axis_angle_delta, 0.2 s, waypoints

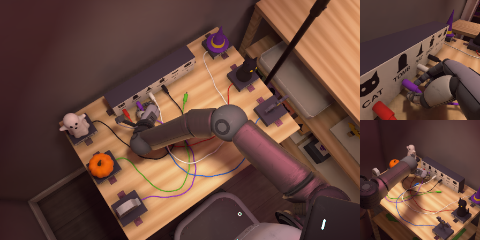R 619 -36 30, 64 6 -76, 9 -100 0, 6, tips 13 25 105, 13 52 106, 6 37 62, -8 34 55. Base. Camera 270 95 1064, 21 -19 -96, -63 -77 1

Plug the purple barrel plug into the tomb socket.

position: 0.0 0.0 0.0; rotation: 0.00 -0.05 -1.00 0.1; gripper: 0.0; thumb: 0.0 0.5 0.0; index: 0.0 -0.6 0.0; middle: 0.0 0.0 -0.1; ring: 0.0 0.0 0.0
base: 0.0 0.0 0.0
